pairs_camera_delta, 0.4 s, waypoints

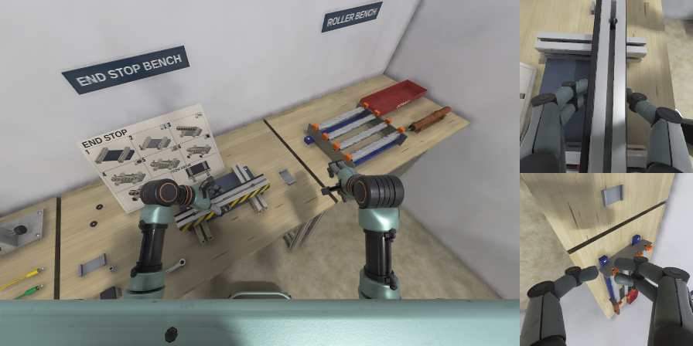R 248 22 643, 2 -7 100, -31 -95 -6, 20, tips 0 -19 130, 12 18 130, -12 18 131. L -127 95 690, 53 19 83, 50 71 -49, 45, tips 0 32 145, 12 -31 147, -12 -31 147. Base. Head 0 54. Camera 1572, 0 -58 -81

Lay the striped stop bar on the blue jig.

R: position x=+0 y=+0 z=+0 grip=+1 thumb thumb_x=+0 thumb_y=+0 thumb_z=+0 index index_x=+0 index_y=+0 index_z=+0 middle middle_x=+0 middle_y=+0 middle_z=+0 | L: position x=+0 y=+3 z=+4 grip=-15 thumb thumb_x=+0 thumb_y=-27 thumb_z=-9 index index_x=+0 index_y=+23 index_z=-6 middle middle_x=+0 middle_y=+23 middle_z=-6 | base forward=+0 left=+0 turn_left=+0.0 | head pan=-0.1 tilt=-0.1
